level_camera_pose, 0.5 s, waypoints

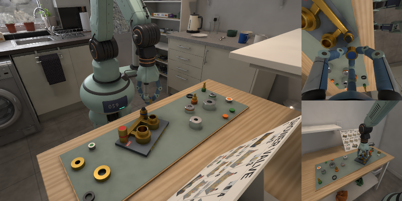R -18 360 619, 0 100 1, 13 -1 99, 25, tips 0 -21 146, 18 10 146, -18 10 146. Base. Camera 469, -1 51 86, 100 2 0
R496590405500600501513499599025t500500500i500500500m500500500 B500500500

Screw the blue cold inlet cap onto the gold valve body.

R490591400500600500473500596010t500517491i476487485m524488486
